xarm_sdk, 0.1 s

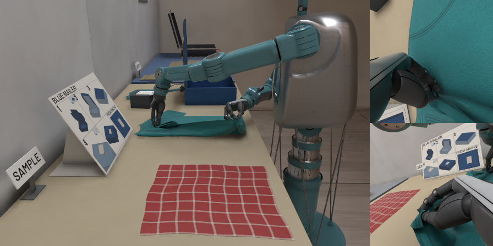R 291 181 76, -24 88 -41, 93 33 14, 0, tips 17 44 123, 27 53 125, 3 53 124. L 643 169 26, -13 49 -86, -68 59 44, 0, tips 11 -44 123, 21 -49 124, 4 -56 126. Base. Camera 103 1397 503, 30 -89 -34, -95 -31 -2
right.set_servo_cartesian([291.0, 181.3, 76.1, 160.9, -64.0, 126.7])
right.set_gripper_position(0)
right.move_thumb(16.6, 44.2, 123.1)
right.move_index(27.5, 53.3, 124.8)
right.move_middle(3.3, 52.9, 124.1)
left.set_servo_cartesian([643.2, 168.8, 25.7, 153.2, 14.7, -138.2])
left.set_gripper_position(0)
left.move_thumb(11.1, -43.6, 122.6)
left.move_index(21.4, -49.0, 123.8)
left.move_middle(4.3, -56.2, 126.3)
base.move(0.0, 0.0, 0.0)

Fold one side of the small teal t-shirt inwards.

right.set_servo_cartesian([290.0, 182.3, 75.2, 162.0, -68.7, 124.6])
right.set_gripper_position(4)
right.move_thumb(18.8, 69.2, 110.1)
right.move_index(20.1, 37.8, 117.6)
right.move_middle(4.3, 45.5, 120.2)
left.set_servo_cartesian([643.6, 168.8, 25.8, 153.2, 14.7, -138.2])
left.move_thumb(18.2, -68.3, 110.7)
left.move_index(19.5, -35.3, 116.7)
left.move_middle(4.7, -44.5, 120.3)
